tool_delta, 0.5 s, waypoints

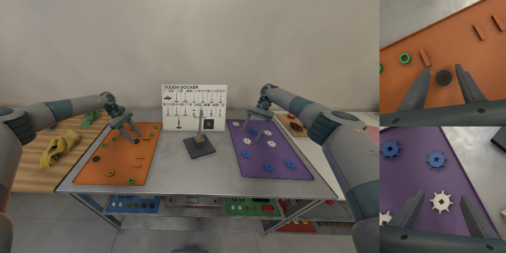R 355 528 551, -26 91 -33, -79 0 61, 74. L -323 550 549, 40 91 -14, -33 0 -94, 52. Base. Head 1 40. Camera 590, 0 64 77, 100 0 0

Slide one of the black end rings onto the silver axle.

R500500500 L487500515503500495500 B500500500 E501500
